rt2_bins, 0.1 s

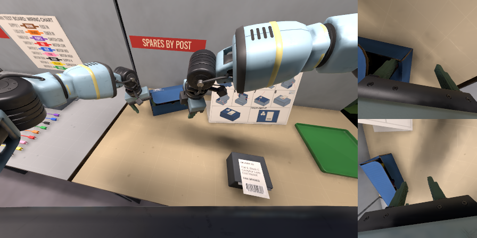R 523 -42 173, 32 7 -94, -92 -20 -33, 50. L 654 180 60, 15 -17 -97, -21 96 -20, 91. Base. Head 0 48. Camera 169 0 509, 67 0 -74, 0 -100 0

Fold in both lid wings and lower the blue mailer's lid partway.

0 128 128 128 129 125 128 140 131 107 129 126 127 127 46 128 128 128 128 128
